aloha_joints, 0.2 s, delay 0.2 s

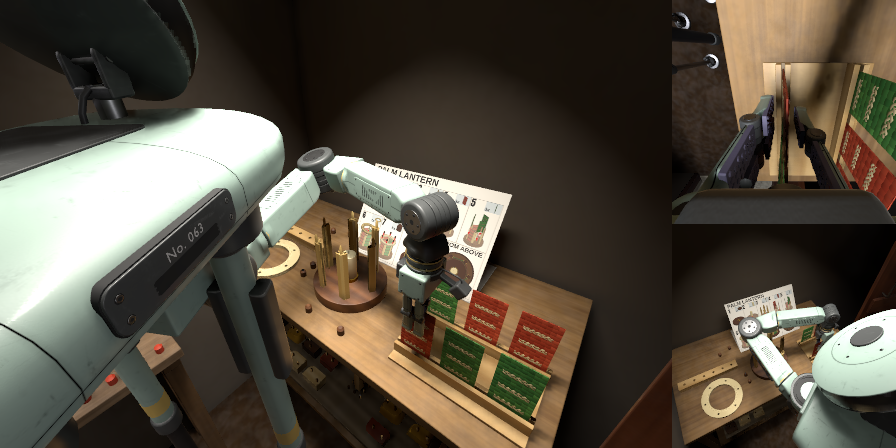R joints 14 101 78 125 74 93 -21, 301 -371 128, 0 0 -100, 86 -51 0, 22. Torso joints 613. Base. Camera -148 -327 631, 83 21 -52, 20 -98 -7
[0.250, 1.759, 1.367, 2.189, 1.299, 1.629, -0.358, 0.18, 0.613, 0.000, 0.000, 0.000]

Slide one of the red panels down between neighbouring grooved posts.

[0.249, 1.759, 1.366, 2.190, 1.298, 1.629, -0.358, 0.00, 0.613, 0.000, 0.000, 0.000]
